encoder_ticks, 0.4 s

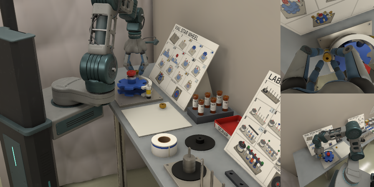R joints 79 -101 16 106 0 58 -156, 433 -25 87, 0 0 -100, -100 3 0, 39, tips 0 -29 158, 29 0 157, 0 29 158, -29 0 157. Torso joints 574. Base. Camera -757 -1177 687, 66 63 -40, 68 -73 -4
2946,903,2228,3253,2044,2713,272,39,0,-29,158,29,0,157,0,29,158,-29,0,157,574,0,0,2048

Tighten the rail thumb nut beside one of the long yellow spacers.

2939,907,2224,3257,2045,2712,196,37,0,-26,158,27,0,157,0,26,158,-27,0,158,574,0,0,2048
